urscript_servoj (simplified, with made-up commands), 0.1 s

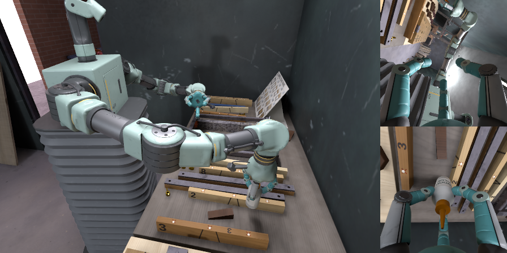R joints 83 36 -88 61 -116 99 112, 620 -277 141, -1 16 -99, 48 87 14, 38, tips 0 -28 146, 23 13 146, -22 12 146. L joints 34 52 -41 106 -52 62 -38, 430 107 271, -1 -100 1, 87 0 50, 56, tips 0 36 147, 31 -18 147, -31 -18 147. Torso joints 431. Base. Camera 436 -794 663, -4 88 -48, 100 3 -3
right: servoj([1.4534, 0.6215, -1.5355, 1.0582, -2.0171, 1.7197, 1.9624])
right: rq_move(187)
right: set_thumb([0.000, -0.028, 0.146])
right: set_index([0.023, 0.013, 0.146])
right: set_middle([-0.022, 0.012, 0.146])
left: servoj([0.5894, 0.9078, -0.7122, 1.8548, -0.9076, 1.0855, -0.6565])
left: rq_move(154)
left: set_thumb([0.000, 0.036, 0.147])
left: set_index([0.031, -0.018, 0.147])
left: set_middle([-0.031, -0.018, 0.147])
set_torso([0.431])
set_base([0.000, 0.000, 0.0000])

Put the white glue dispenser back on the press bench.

right: servoj([1.4300, 0.5469, -1.6127, 0.9771, -2.1161, 1.6805, 1.9845])
right: rq_move(214)
right: set_thumb([0.000, -0.012, 0.140])
right: set_index([0.004, 0.001, 0.137])
right: set_middle([-0.004, 0.001, 0.137])
left: servoj([0.5883, 0.9082, -0.7118, 1.8562, -0.9075, 1.0848, -0.6570])
left: set_index([0.032, -0.018, 0.147])
left: set_middle([-0.032, -0.018, 0.147])
set_base([0.000, 0.000, 0.0001])
